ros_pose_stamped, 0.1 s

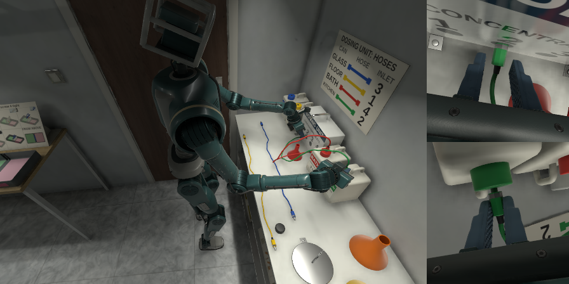R 612 -289 198, 84 37 -39, -40 92 0, 14. L 633 60 75, 47 -12 -88, -9 -99 9, 30. Base. Camera 51 -711 875, 6 72 -69, 98 -16 -7
right_pose: {position: {x: 0.6115, y: -0.2891, z: 0.1977}, orientation: {x: -0.172, y: 0.816, z: 0.112, w: 0.540}}
right_gripper: {position: 0.0143}
left_pose: {position: {x: 0.6326, y: 0.0596, z: 0.0755}, orientation: {x: 0.968, y: -0.034, z: 0.242, w: 0.054}}
left_gripper: {position: 0.0300}
base: {forward: 0.0000, left: 0.0000, turn_left: 0.000}

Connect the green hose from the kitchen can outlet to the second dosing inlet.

right_pose: {position: {x: 0.6111, y: -0.2899, z: 0.1830}, orientation: {x: -0.173, y: 0.824, z: 0.112, w: 0.528}}
right_gripper: {position: 0.0000}
left_pose: {position: {x: 0.6304, y: 0.0600, z: 0.0795}, orientation: {x: 0.968, y: -0.034, z: 0.242, w: 0.054}}
